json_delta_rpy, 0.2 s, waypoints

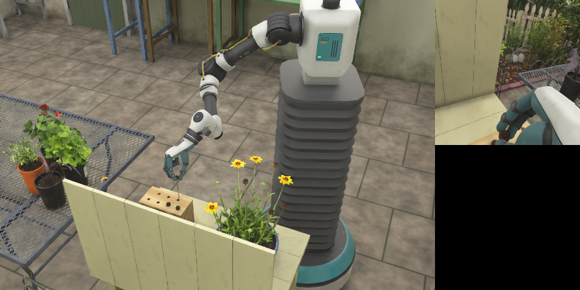R 402 -542 236, 50 2 -87, 34 -93 17, 7, tips 15 36 124, 23 57 125, 6 57 125, -10 42 56, -22 42 51. Base. Camera 1596 -292 1269, -80 -7 -59, -7 100 -2

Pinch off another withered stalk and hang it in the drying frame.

{"arm": {"position": {"x": 0.8, "y": -1.9, "z": -10.8}, "rotation": {"roll": -0.2, "pitch": 0.0, "yaw": 0.0}, "grip": 0.00, "thumb": {"thumb_x": 1.8, "thumb_y": 16.3, "thumb_z": -5.7}, "index": {"index_x": -1.1, "index_y": -7.5, "index_z": -2.7}, "middle": {"middle_x": -0.3, "middle_y": -8.5, "middle_z": -3.9}, "ring": {"ring_x": -0.1, "ring_y": 0.3, "ring_z": -0.1}, "little": {"little_x": 0.4, "little_y": 0.0, "little_z": -0.1}}, "base": {"forward": 0.1, "left": -0.1, "turn_left": 0.0}}
